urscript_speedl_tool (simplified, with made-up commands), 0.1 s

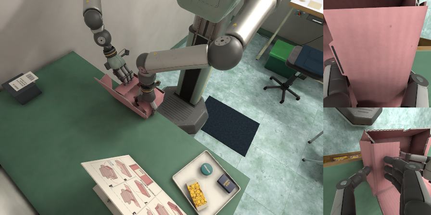R -150 717 633, 35 90 -26, 73 -44 -53, 29, tips 0 -24 145, 23 23 146, 0 23 146, -23 24 146. L -27 777 509, -1 100 0, 72 1 -69, 77, tips 0 50 145, 23 -42 146, 0 -44 146, -23 -42 146. Base. Camera 1577, 6 84 54, 100 -7 0

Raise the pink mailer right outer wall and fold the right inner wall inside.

right: speedl(in_tool([0.000, 0.014, -0.023, -0.05, -0.02, -0.03]), a=5)
right: rq_move(228)
right: set_thumb([0.000, 0.000, 0.000])
right: set_index([0.000, 0.000, 0.000])
right: set_middle([0.000, 0.000, 0.000])
right: set_ring([0.000, 0.000, 0.000])
left: speedl(in_tool([0.004, 0.015, -0.033, 0.02, 0.02, -0.02]), a=5)
left: rq_move(0)
left: set_thumb([0.000, 0.216, -0.074])
left: set_index([0.000, -0.226, -0.065])
left: set_middle([0.000, -0.196, -0.050])
left: set_ring([0.000, -0.214, -0.049])
set_base([0.000, 0.000, 0.00])
